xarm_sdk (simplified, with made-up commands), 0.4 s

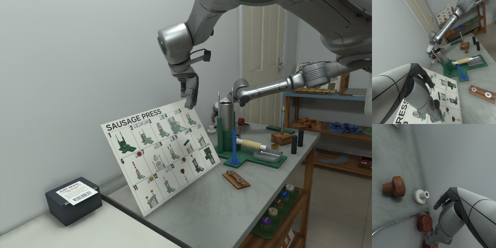R 853 30 801, 34 -25 -91, 59 81 0, 42, tips 12 11 134, 16 91 136, 7 47 80, -11 44 71. L 471 467 1022, 0 0 -100, -71 70 0, 20, tips 16 -25 122, 17 -76 123, 7 -47 80, -11 -43 71. Base. Camera -173 886 1202, 82 -49 -30, -53 -84 -7
right.set_servo_cartesian([852.7, 29.7, 800.8, -179.7, 24.7, 144.2])
right.set_gripper_position(344)
right.move_thumb(12.1, 10.8, 133.9)
right.move_index(16.4, 90.7, 135.8)
right.move_middle(7.0, 47.1, 80.3)
right.move_ring(-10.7, 43.9, 70.8)
left.set_servo_cartesian([470.8, 466.9, 1022.5, -180.0, 0.1, -134.7])
left.set_gripper_position(161)
left.move_thumb(15.6, -25.4, 121.7)
left.move_index(17.3, -75.9, 123.4)
left.move_middle(6.7, -46.6, 80.0)
left.move_ring(-10.7, -43.2, 71.4)
base.move(0.0, 0.0, 0.0)

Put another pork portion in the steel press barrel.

right.set_servo_cartesian([856.2, 28.0, 792.9, -179.9, 25.1, 144.1])
right.set_gripper_position(346)
right.move_thumb(11.8, 10.3, 133.9)
right.move_index(16.4, 90.5, 135.8)
right.move_middle(7.1, 47.1, 80.4)
right.move_ring(-10.7, 43.9, 70.9)
left.set_servo_cartesian([470.7, 466.9, 1022.6, -180.0, 0.1, -134.7])
left.set_gripper_position(159)
left.move_index(17.3, -76.0, 123.4)
left.move_middle(6.7, -46.6, 80.1)
left.move_ring(-10.6, -43.2, 71.5)
base.move(-0.1, 0.2, 0.0)
